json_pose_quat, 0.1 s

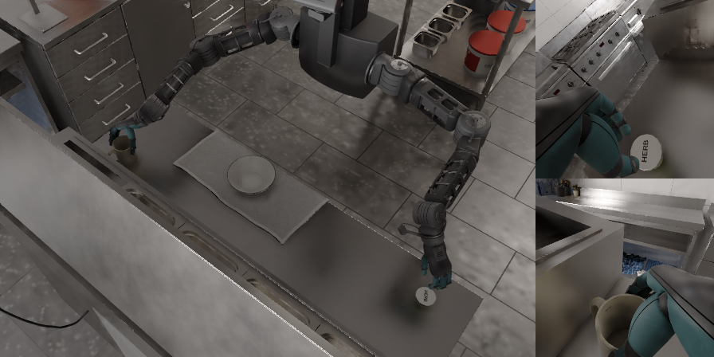R 738 -475 938, 49 8 -87, 17 -99 0, 82, tips 15 -2 124, 21 95 125, 4 97 125, -12 97 122. L 528 696 978, 1 0 -100, -50 -87 0, 31, tips 15 -24 125, 21 -69 125, 4 -69 125, -13 -69 121. Camera 1386 809 2436, -46 -40 -79, -63 77 -2
{"right": {"position": [0.738, -0.475, 0.938], "rotation": [0.021, -0.963, -0.082, -0.254], "gripper": 0.082, "thumb": [0.015, -0.002, 0.124], "index": [0.021, 0.095, 0.125], "middle": [0.004, 0.097, 0.125], "ring": [-0.012, 0.097, 0.122]}, "left": {"position": [0.528, 0.696, 0.978], "rotation": [0.001, -0.966, 0.259, -0.005], "gripper": 0.031, "thumb": [0.015, -0.024, 0.125], "index": [0.021, -0.069, 0.125], "middle": [0.004, -0.069, 0.125], "ring": [-0.013, -0.069, 0.121]}}

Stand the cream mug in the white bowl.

{"right": {"position": [0.738, -0.474, 0.938], "gripper": 0.076, "thumb": [0.015, -0.001, 0.124], "index": [0.021, 0.090, 0.125], "middle": [0.004, 0.092, 0.125], "ring": [-0.012, 0.092, 0.122]}, "left": {"index": [0.021, -0.070, 0.126], "ring": [-0.012, -0.069, 0.122]}}
